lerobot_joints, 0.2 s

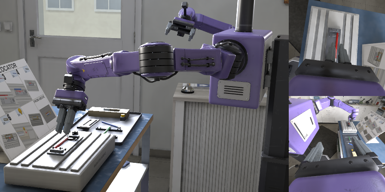R joints 142 93 58 122 136 87 -103, 356 -204 1220, -9 94 -32, 96 17 22, 94. L joints 107 67 63 96 23 122 82, 498 508 973, -7 59 -80, 99 11 0, 14. Torso joints 766. Camera -156 1518 1364, 35 -91 -23, -93 -37 2
{"right_j1.pos": 141.5, "right_j2.pos": 93.2, "right_j3.pos": 58.4, "right_j4.pos": 121.7, "right_j5.pos": 136.3, "right_j6.pos": 87.5, "right_j7.pos": -102.8, "right_grip.pos": 100, "left_j1.pos": 106.6, "left_j2.pos": 67.2, "left_j3.pos": 63.2, "left_j4.pos": 95.5, "left_j5.pos": 22.7, "left_j6.pos": 122.1, "left_j7.pos": 81.6, "left_grip.pos": 15, "t1.pos": 765.7}

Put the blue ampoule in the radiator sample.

{"right_j1.pos": 141.5, "right_j2.pos": 93.2, "right_j3.pos": 58.4, "right_j4.pos": 121.7, "right_j5.pos": 136.3, "right_j6.pos": 87.5, "right_j7.pos": -102.8, "right_grip.pos": 100, "left_j1.pos": 110.0, "left_j2.pos": 68.0, "left_j3.pos": 62.9, "left_j4.pos": 105.2, "left_j5.pos": 21.2, "left_j6.pos": 121.0, "left_j7.pos": 76.9, "left_grip.pos": 15, "t1.pos": 765.7}
